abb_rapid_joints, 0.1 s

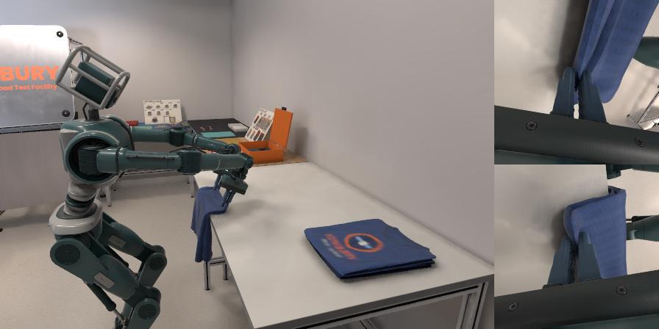R joints 86 11 -102 47 -69 99 127, 513 -108 31, -44 1 -90, -90 1 44, 7. L joints 83 8 -96 44 -75 101 -54, 519 99 30, -43 0 -90, -90 -1 43, 7. Torso joints 351. Base. Camera 252 -1347 581, 27 92 -28, 96 -28 -1
T_ROB_R: MoveAbsJ [85.7,10.7,-102.0,47.3,-68.6,98.9,126.5], vmax, fine, tool0;
T_ROB_R: g_MoveTo 6.6;
T_ROB_L: MoveAbsJ [83.2,8.4,-95.9,43.9,-74.9,101.5,-53.7], vmax, fine, tool0;
T_ROB_L: g_MoveTo 6.8;
Set_torso [350.8];
Set_base [0.0,0.0,0.0];

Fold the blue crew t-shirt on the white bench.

T_ROB_R: MoveAbsJ [85.6,10.4,-102.1,46.6,-68.7,99.1,126.1], vmax, fine, tool0;
T_ROB_R: g_MoveTo 4.2;
T_ROB_L: MoveAbsJ [83.2,8.2,-96.0,43.2,-75.0,101.5,-54.1], vmax, fine, tool0;
T_ROB_L: g_MoveTo 5.8;
Set_base [2.9,0.0,0.0];
